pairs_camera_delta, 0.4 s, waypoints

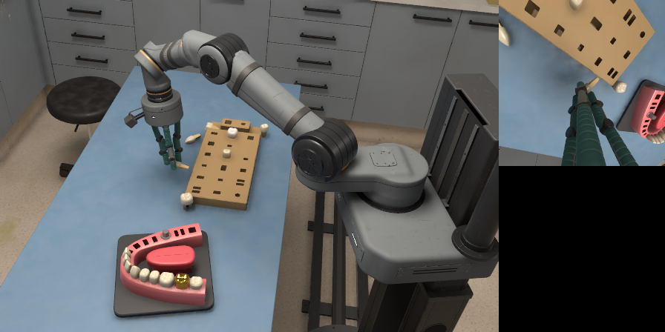R -209 -14 1470, 7 81 58, 94 13 -31, 22. Base. Camera 1869, 5 -77 -64

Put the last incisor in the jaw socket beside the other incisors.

position x=-10 y=+5 z=-77 rotation rx=-18.5 ry=-22.2 rz=-7.6 grip=-3 | base forward=+0 left=+0 turn_left=+0.0
